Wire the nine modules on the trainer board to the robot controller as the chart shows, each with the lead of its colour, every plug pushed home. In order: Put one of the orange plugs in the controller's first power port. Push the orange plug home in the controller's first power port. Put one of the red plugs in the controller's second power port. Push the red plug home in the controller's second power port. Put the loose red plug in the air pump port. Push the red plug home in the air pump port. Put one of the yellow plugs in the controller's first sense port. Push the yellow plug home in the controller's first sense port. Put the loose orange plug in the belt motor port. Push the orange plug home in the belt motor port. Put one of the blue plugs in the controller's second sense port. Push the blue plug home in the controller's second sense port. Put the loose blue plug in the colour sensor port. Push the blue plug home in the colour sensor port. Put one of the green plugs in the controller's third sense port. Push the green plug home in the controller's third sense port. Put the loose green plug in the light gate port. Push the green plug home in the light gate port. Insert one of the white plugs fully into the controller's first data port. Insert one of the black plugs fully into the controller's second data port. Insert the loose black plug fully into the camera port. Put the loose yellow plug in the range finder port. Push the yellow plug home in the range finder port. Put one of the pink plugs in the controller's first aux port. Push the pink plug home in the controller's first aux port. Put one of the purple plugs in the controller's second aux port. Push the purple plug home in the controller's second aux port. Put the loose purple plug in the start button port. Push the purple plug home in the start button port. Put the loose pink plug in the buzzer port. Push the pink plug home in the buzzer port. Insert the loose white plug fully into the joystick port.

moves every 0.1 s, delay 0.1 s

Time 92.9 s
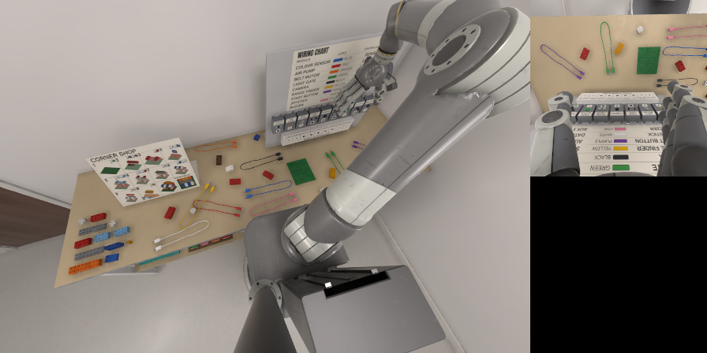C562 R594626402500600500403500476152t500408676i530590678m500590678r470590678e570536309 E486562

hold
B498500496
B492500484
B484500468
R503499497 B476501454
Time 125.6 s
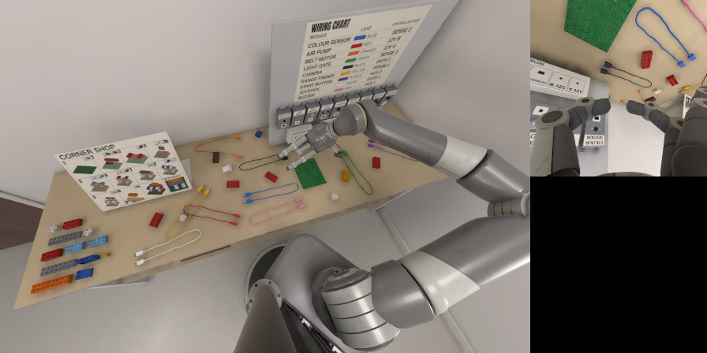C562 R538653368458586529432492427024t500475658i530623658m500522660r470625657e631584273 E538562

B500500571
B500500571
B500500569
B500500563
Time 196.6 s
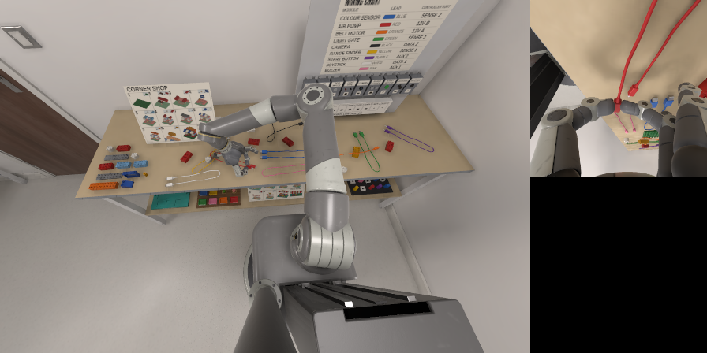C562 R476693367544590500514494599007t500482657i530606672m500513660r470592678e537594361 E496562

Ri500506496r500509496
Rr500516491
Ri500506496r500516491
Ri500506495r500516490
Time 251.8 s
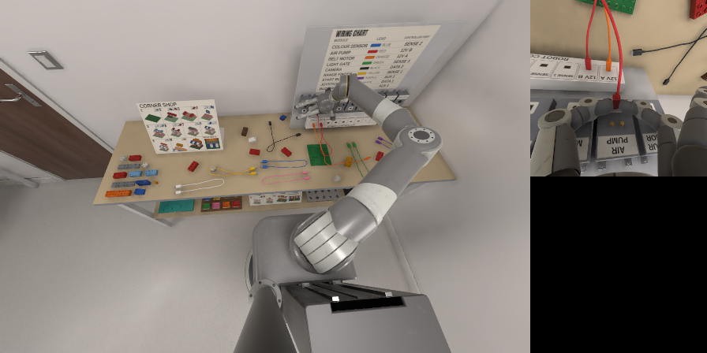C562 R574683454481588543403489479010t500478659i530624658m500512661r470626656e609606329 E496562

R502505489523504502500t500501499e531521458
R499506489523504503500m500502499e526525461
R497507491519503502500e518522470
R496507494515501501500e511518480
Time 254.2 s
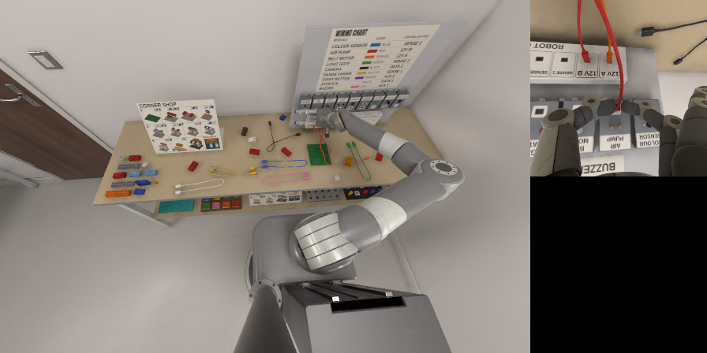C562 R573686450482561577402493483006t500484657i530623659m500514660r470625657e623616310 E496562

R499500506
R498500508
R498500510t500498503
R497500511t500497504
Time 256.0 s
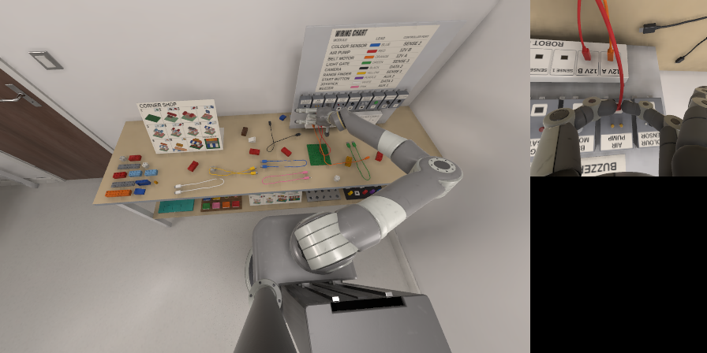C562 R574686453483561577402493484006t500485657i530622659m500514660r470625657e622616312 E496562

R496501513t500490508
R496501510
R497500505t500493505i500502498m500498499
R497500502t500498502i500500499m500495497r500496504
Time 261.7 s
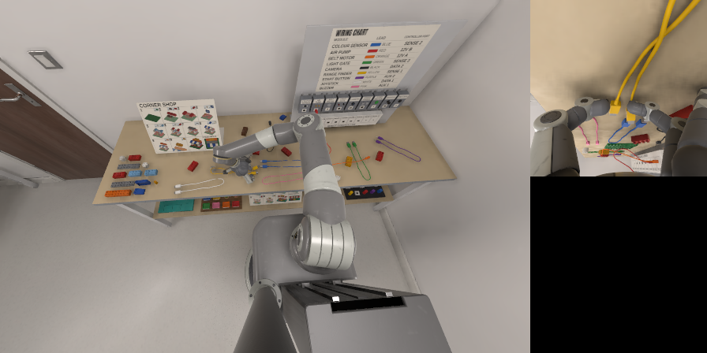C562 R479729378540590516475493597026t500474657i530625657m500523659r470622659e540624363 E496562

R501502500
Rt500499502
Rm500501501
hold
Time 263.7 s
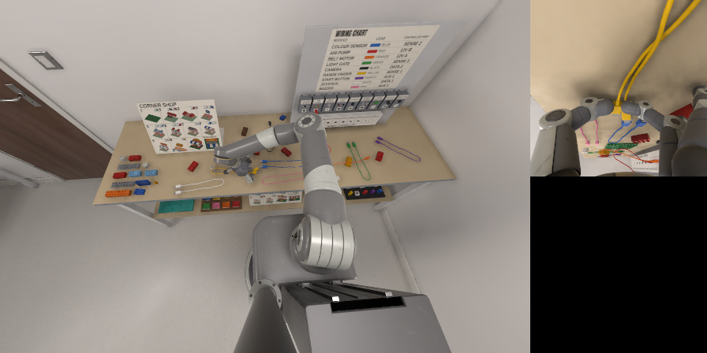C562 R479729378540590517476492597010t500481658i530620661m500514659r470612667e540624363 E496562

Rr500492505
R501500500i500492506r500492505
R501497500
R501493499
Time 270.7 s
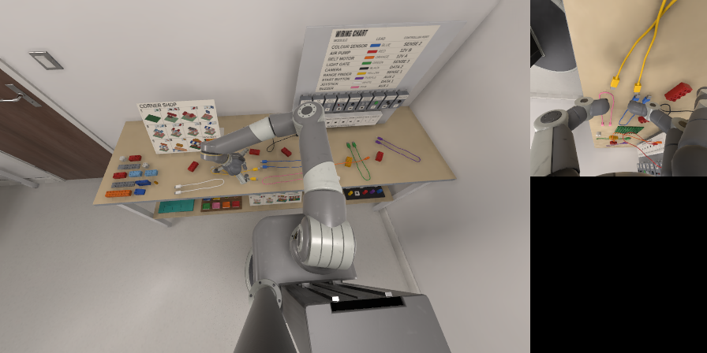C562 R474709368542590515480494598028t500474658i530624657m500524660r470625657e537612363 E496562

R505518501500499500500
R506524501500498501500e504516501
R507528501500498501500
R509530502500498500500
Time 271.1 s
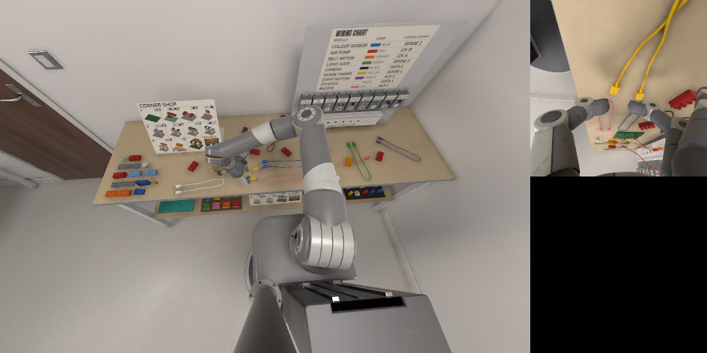C562 R476717368541590515478494597028t500474658i530624657m500524660r470625657e538615364 E496562

R508525502501498500500e506517499
R507520501
R506513501
R505508501
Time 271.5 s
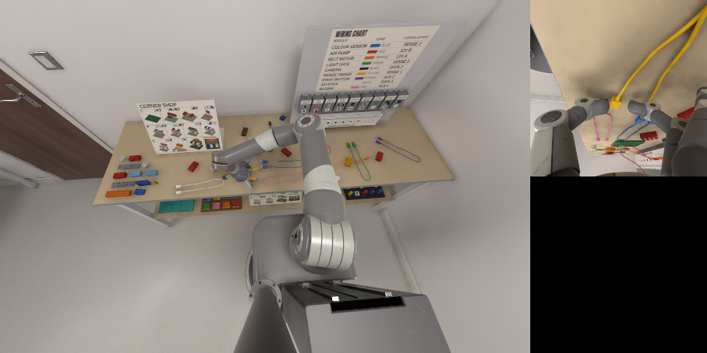C562 R479729369541590516476493597028t500474658i530624657m500524660r470625657e539624363 E496562

R502504501
hold
hold
Rt500503501m500496500
Rt500504501m500495500
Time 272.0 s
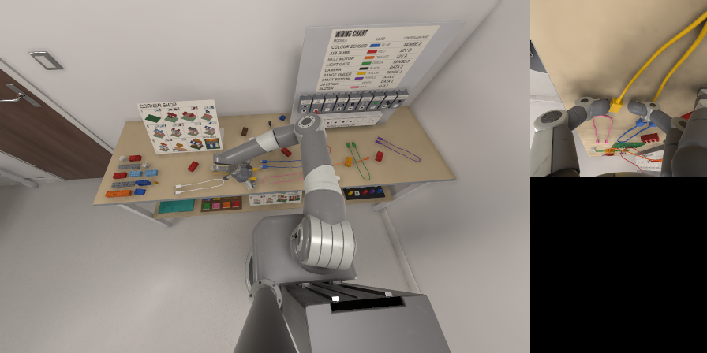C562 R480730369541590516476493597027t500474657i530624657m500524660r470625657e540625363 E496562

Rm500495500
Rt500503501m500495500
R500502500t500502501m500495500
Rt500503501m500495500
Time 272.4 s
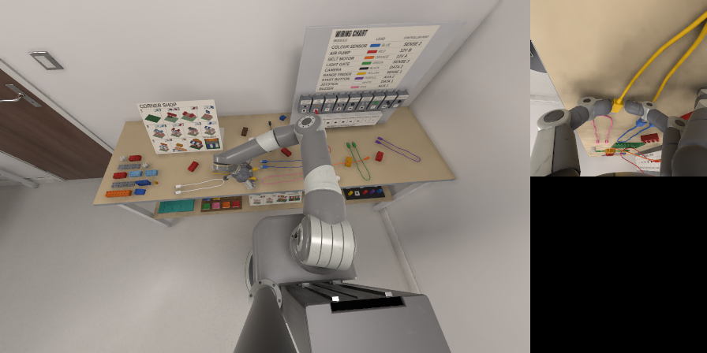C562 R480730369541590516476493597018t500478657i530624657m500519660r470625657e540625363 E496562

Rt500501499m500496498r500499501
Rt500507496i500495505m500487492r500494505
Rt500513492i500493506m500478485r500493506
Rt500515492i500493506m500477485r500492506
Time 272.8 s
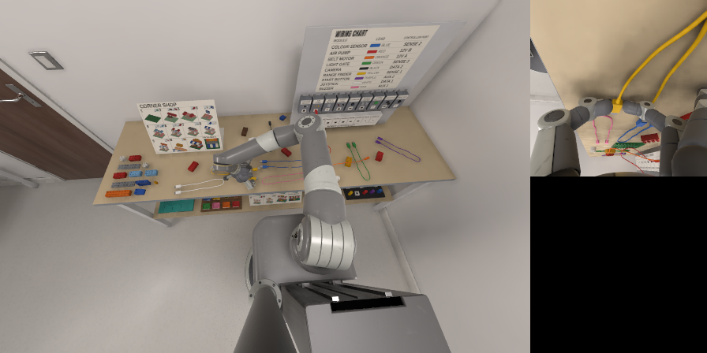C562 R480730369541590516476493597013t500479657i530624658m500515659r470623658e540625363 E496562

Rt500516491i500493506m500476486r500492506
Rt500516492i500492506r500492506
Rr500492505
R501502500t500516491i500492506r500492505
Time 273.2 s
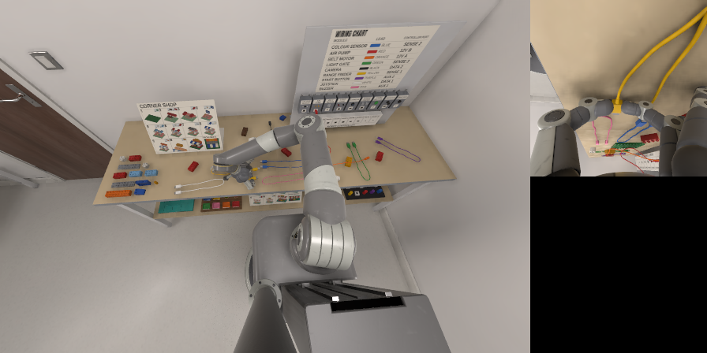C562 R480730369541590517476492597011t500480657i530622660m500514658r470613666e540625363 E496562

Rm500476485r500492505
Ri500492506r500492505
Rr500492505
R501500500
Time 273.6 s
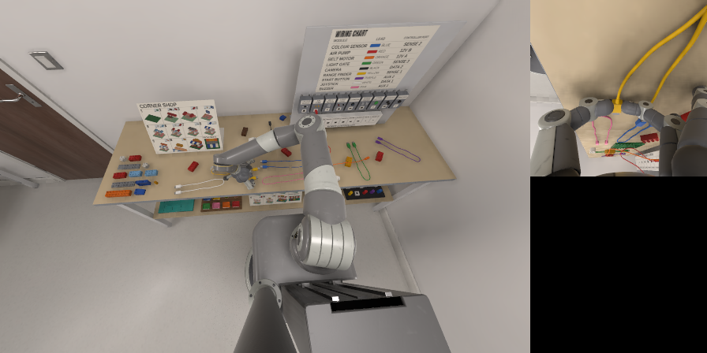C562 R480730369540590518476492597010t500480657i530620661m500514659r470603672e541625363 E496562

R501497500
R501492499
R501488499i500492506
R500485500t500515492i500492505m500478487
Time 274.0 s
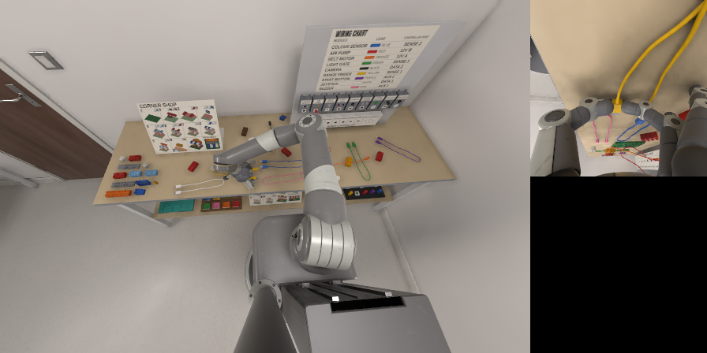C562 R480728369541590517476492597010t500480657i530615665m500514659r470598676e541623363 E496562

R500483500499500500500t500512494i500492505m500483491r500498500
R500483500t500508496i500492505m500488494r500497501
R500486500t500507496i500492505m500489495e503493500
R500492500i500492504r500497501
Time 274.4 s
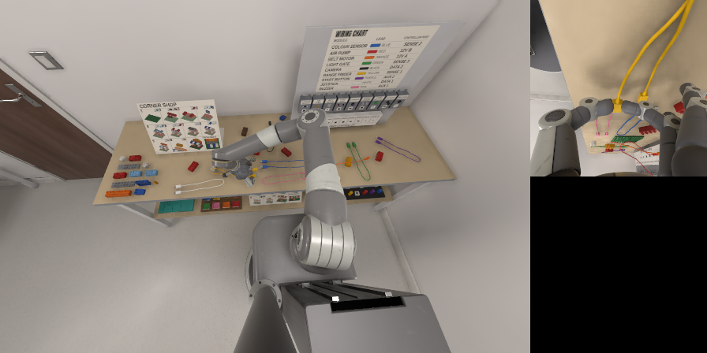C562 R480721369541590517476493597011t500480657i530605671m500514659r470596676e542618363 E496562

Ri500493503
hold
Ri500496502r500501499
Ri500508496r500508496
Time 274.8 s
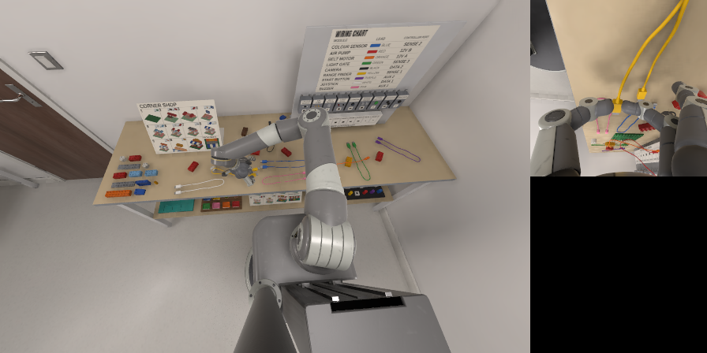C562 R480719369541590516476493597011t500480657i530596675m500514659r470593677e543617363 E496562

Ri500516491r500516491
Ri500516491r500516491
Ri500516490r500516490
Ri500515489r500514490
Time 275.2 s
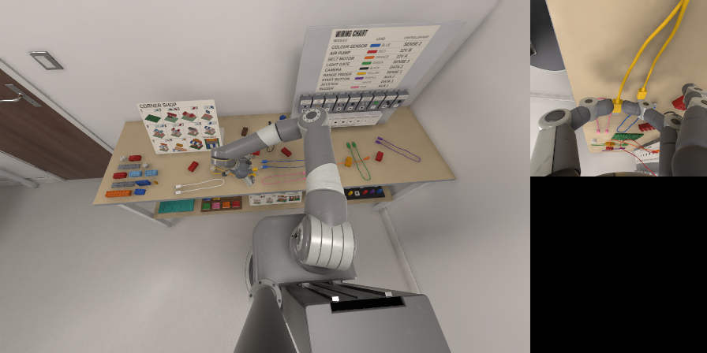C562 R480719369541590516476493597011t500480657i530611667m500514659r470608669e542617363 E496562

Ri500512490r500512492
Rr500508494
Ri500504496r500507495
hold
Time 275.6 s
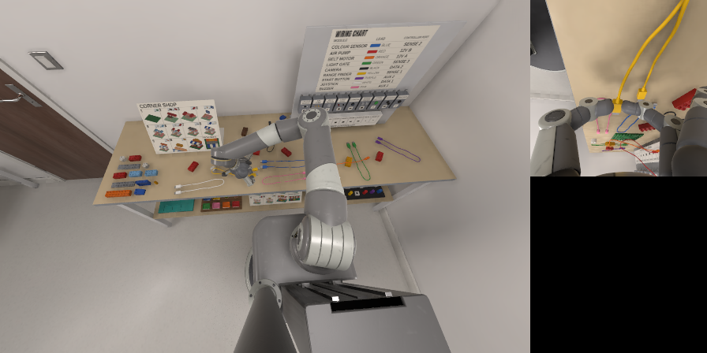C562 R480719369541590516476493597011t500480657i530624658m500514659r470623659e542617363 E496562

hold
R496495502500497499500
R492489506501493498500
R485480511502488496500
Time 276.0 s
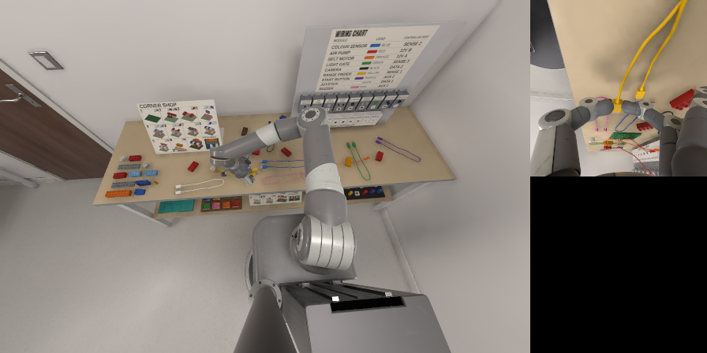C562 R479717370541589518473493596011t500480657i530624658m500514659r470626656e541616363 E496562

R479473515502483494500
R473466519503479493500e467467496
R469463520505477492500e469468494
R466462517506476493500
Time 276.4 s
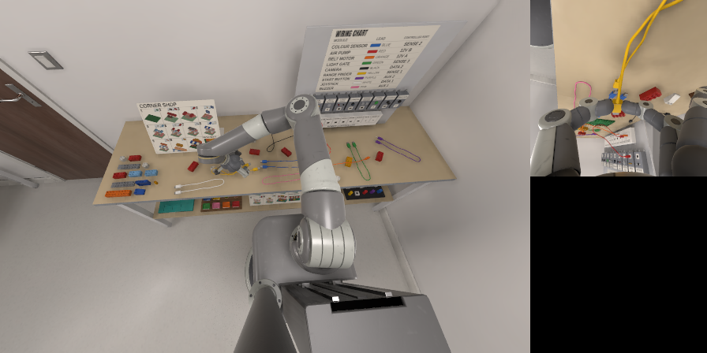C562 R469704377542584533447493584011t500480657i530624658m500514659r470626655e530604363 E496562

R462464513506477494500
R458467508505478495500
R454469504505479496500e470479488
R453471501506480497500e472483488
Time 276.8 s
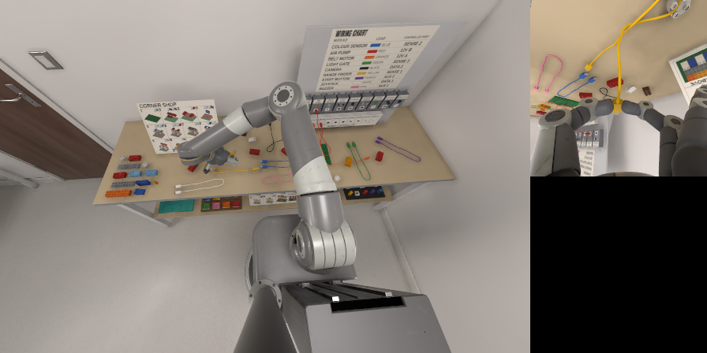C562 R451689383534578553420494560011t500480657i530624658m500514659r470626655e516590358 E496562

R454471499506481497500e474484487
R458466499506482497500e480480486
R465459499506485498500e487475485
R481447501508489498500e497466484
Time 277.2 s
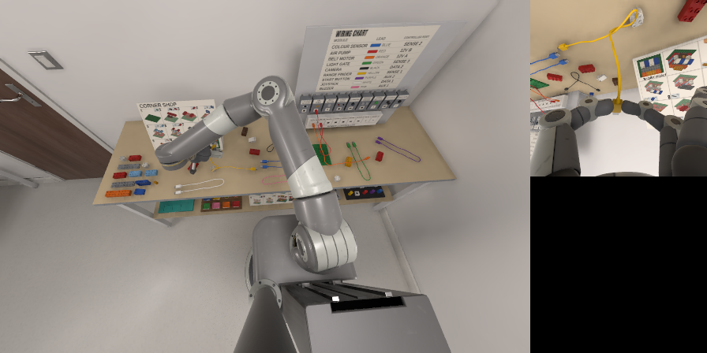C562 R432674383521571567407494535011t500480657i530624658m500514659r470626655e505582352 E496562

R497436503511492498500e508457481
R516427506514494497500e521449477
R532422508516495496500e531445472
R542421510518495496500e541444468
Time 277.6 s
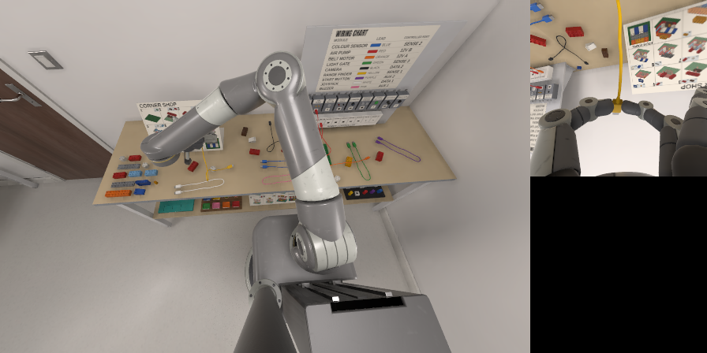C562 R433644385514557581403493522011t500480657i530624658m500514659r470626655e509564344 E496562

R546424511518495497500e547448463
R542435510515496497500e543458463
R535447509513497498500e536468466
R530452509512497498500e533474467
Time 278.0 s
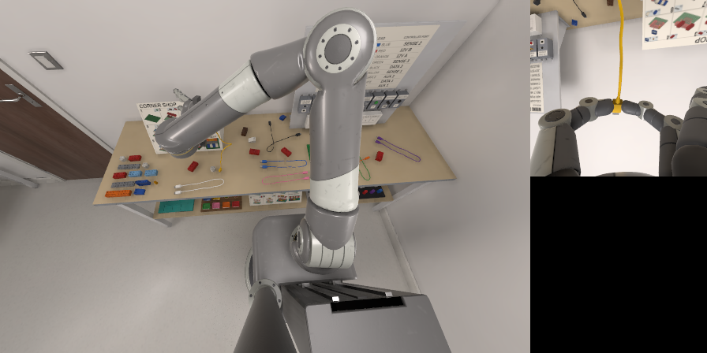C562 R450613390508535593401493512011t500480657i530624658m500514659r470626655e528542329 E496562

R528458507509498498500e528476465
R525467505507499499500e519477462
R521473504505500500500e511479460
R519476503504500500500e510482460
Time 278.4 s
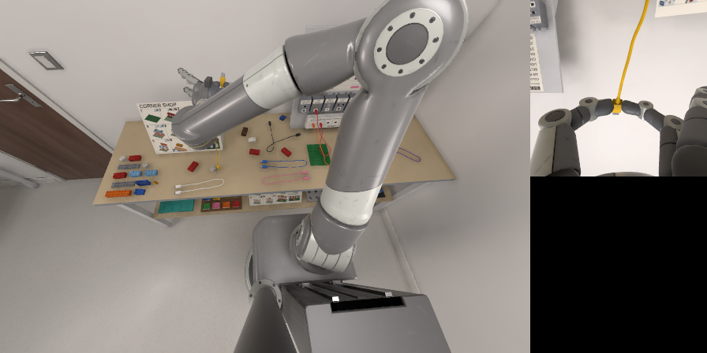C562 R462596393506523597401493507011t500480657i530624658m500514659r470626655e541531313 E496562

R520476503504500500500
R524478503503501499500
R528480503502503500500
R531484502502504500500
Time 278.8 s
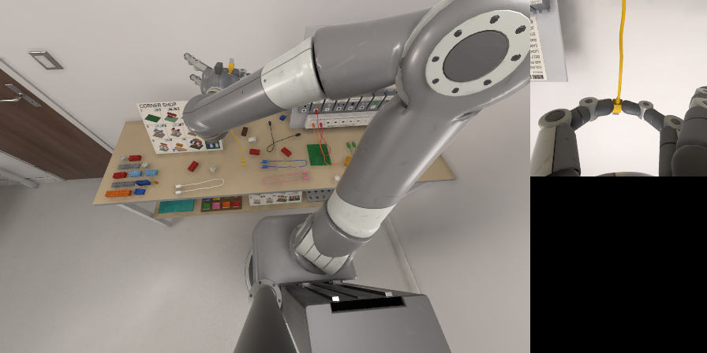C562 R472586394506519598401493508011t500480657i530624658m500514659r470626655e548525299 E496562

R535491500501507500500
R538497498501510500500
R540500498501511500500
R543501498500512500500
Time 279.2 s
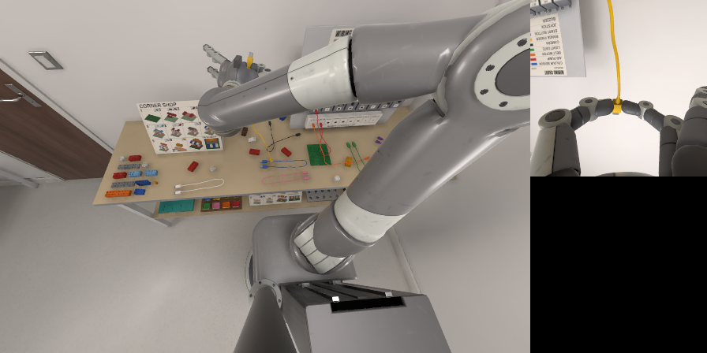C562 R488582394517517597402493518011t500480657i530624658m500514659r470626655e557525294 E496562

R545501498500513500500
R545500497500513499500
R544500497500512499500
R544501497500512500500
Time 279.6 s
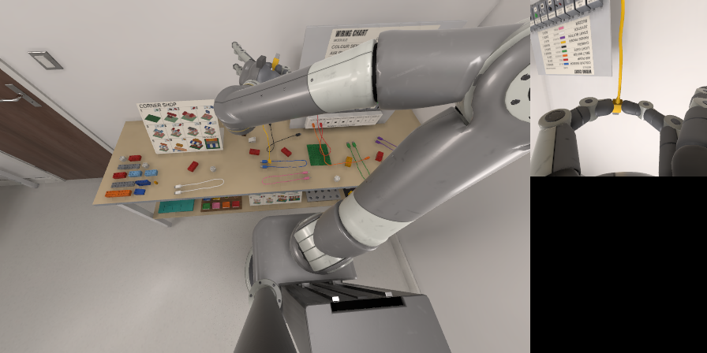C562 R508582392534518593407493535011t500480657i530624658m500514659r470626655e563526290 E496562

R544503498500512501500
R541507498498512501500
R537518499495510502500
R534532502493508504500
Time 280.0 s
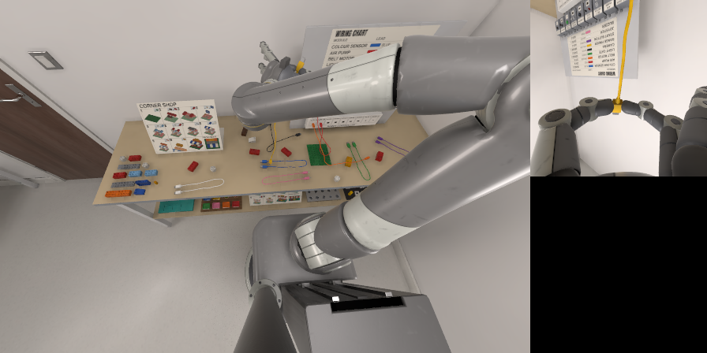C562 R527585391548520585414493550011t500480657i530624658m500514659r470626655e569527287 E496562

R533547507490505506500e521513516
R533558512487502508500e533521522
R535564518485498510500e545530522
R536565522485494511500e556540516
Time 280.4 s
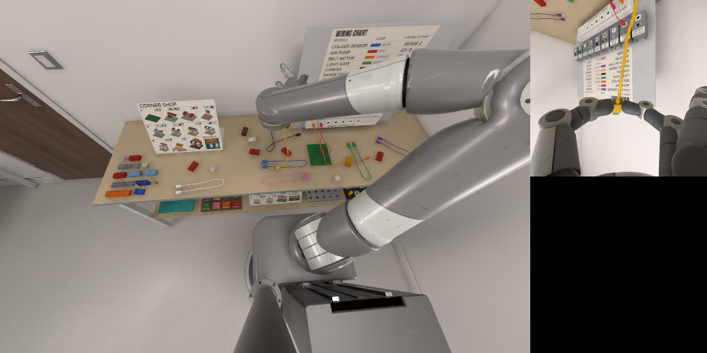C562 R542608395550539577418494557011t500480657i530624658m500514659r470626655e578532293 E496562

R536562524484490511500e562548506
R536558524483487510500e561553497
R538559526482484510500e558557493
R541563529482481510500e550559493
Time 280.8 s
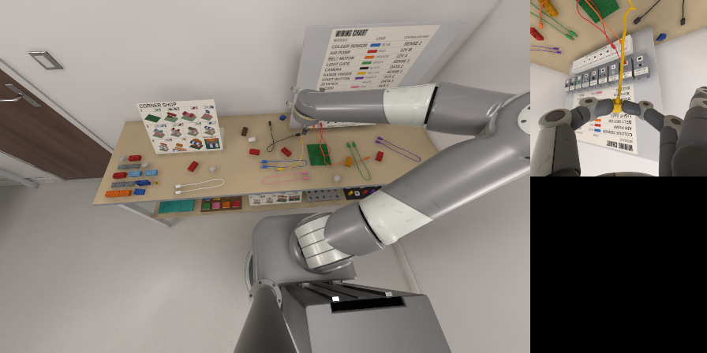C562 R557636406532564570411495545011t500480657i530624658m500514659r470626655e601551298 E496562

R543566530483480508500e540558497
R543566530486480505500e530556504
R540563529490481504500e521552510
R538559528492482503500e515548512
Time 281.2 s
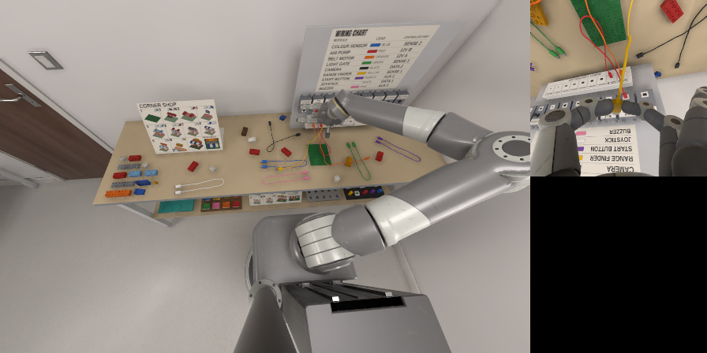C562 R575666419507582557402494519011t500480657i530624658m500514659r470626655e618576298 E496562

R537556526494483501500e507539517
R535553524495485500500e497524524
R533549524495486500500e495528526
R531546527495487500500
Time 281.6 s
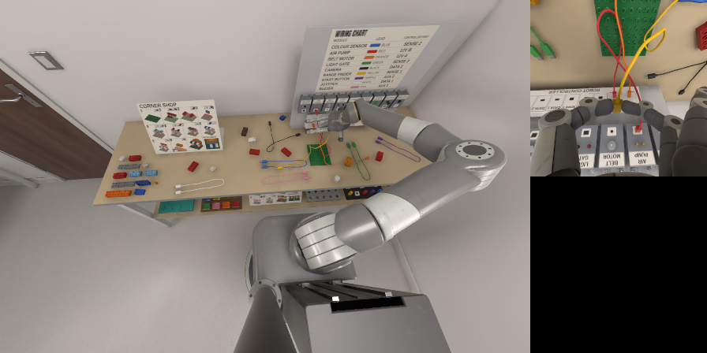C562 R590691429492588548400494495011t500480657i530624658m500514659r470626655e621592307 E496562

R529545528496489500500
R522538529498493499500
R514528528499496499500
R507518524
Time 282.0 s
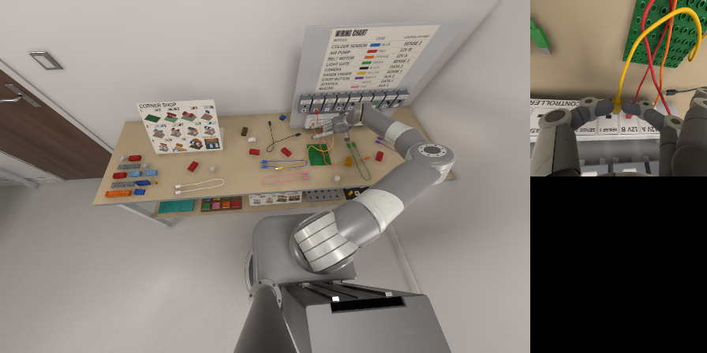C562 R600709441485590541402492481011t500480657i530624658m500514659r470626655e617610319 E496562

R503513519
R501508513
R500505508
R500502504
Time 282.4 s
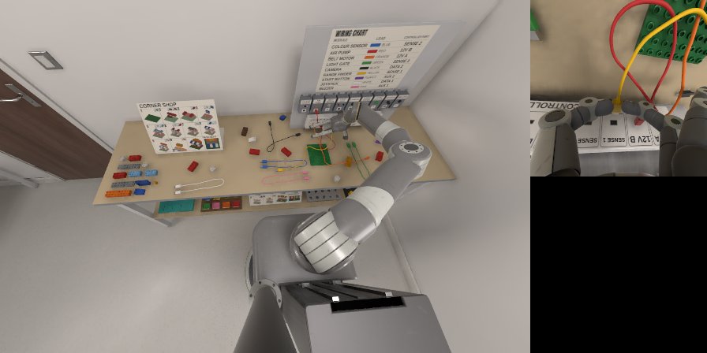C562 R602715449485590540402492480011t500480657i530624658m500514659r470626655e612618327 E496562

hold
hold
hold
hold
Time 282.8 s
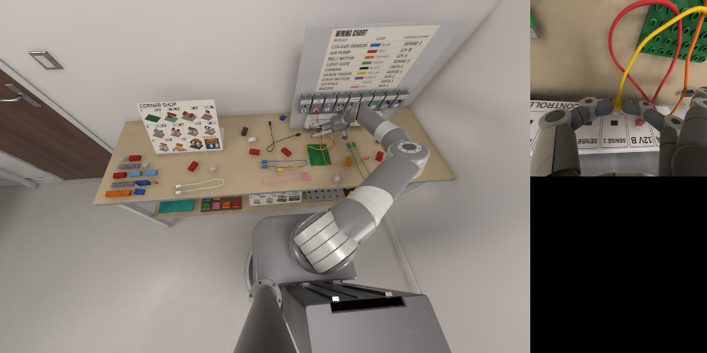C562 R602715449485590541402493480011t500480657i530624658m500514659r470626655e611619328 E496562

hold
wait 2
R499497504500500497500
R499493507500500495500
R498492508500500496500
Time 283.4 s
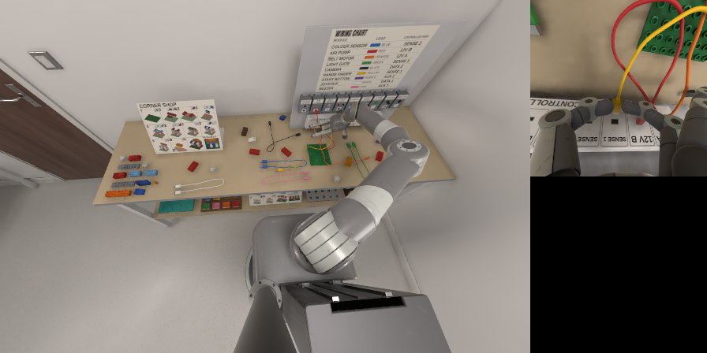C562 R601714450488590541402496480011t500480657i530624658m500514659r470626655e610618329 E496562

R500494507
R500497505
R499499504
hold
